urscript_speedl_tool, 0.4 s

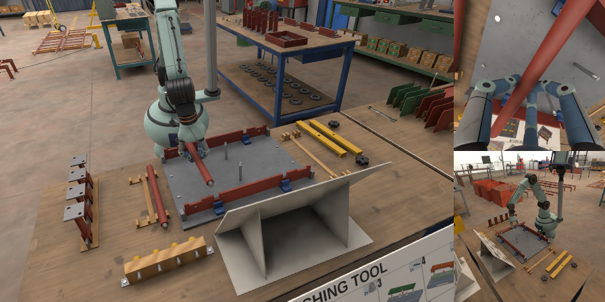R -122 560 753, 10 99 4, 92 -11 38, 14, tips 0 -24 147, 6 9 141, -6 9 141. Base. Camera 676, -2 58 81, 100 4 0

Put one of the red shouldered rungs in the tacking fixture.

speedl(in_tool([-0.001, 0.021, 0.034, 0.00, -0.01, 0.00]), a=5)
rq_move(255)
set_thumb([0.000, 0.000, 0.000])
set_index([0.000, 0.000, 0.000])
set_middle([0.000, 0.000, 0.000])
set_base([0.000, 0.000, 0.000])
